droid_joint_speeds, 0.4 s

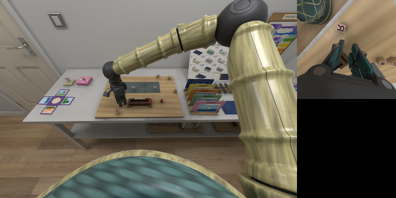R joints 116 -6 68 101 -67 -63 -41, 522 300 72, 1 -1 -100, 66 75 0, 24. Torso joints 554. Camera 127 20 601, 65 17 -74, 25 -97 0

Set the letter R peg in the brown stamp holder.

[0.07, 0.02, 0.04, 0.17, 0.01, 0.03, 0.14, 0.61, 0.000]
